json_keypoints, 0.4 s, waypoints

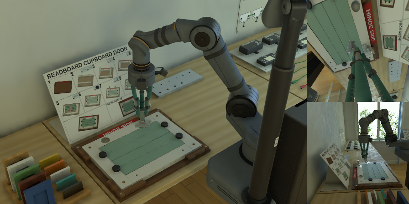R 525 160 921, 1 0 -100, 92 40 1, 22. Base. Camera -550 945 1906, 64 -50 -58, -62 -79 0
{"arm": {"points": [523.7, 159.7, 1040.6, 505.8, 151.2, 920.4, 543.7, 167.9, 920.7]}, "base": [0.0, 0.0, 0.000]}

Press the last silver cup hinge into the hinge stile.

{"arm": {"points": [579.4, 277.5, 1026.8, 570.2, 264.7, 906.7, 590.9, 290.1, 906.9]}}
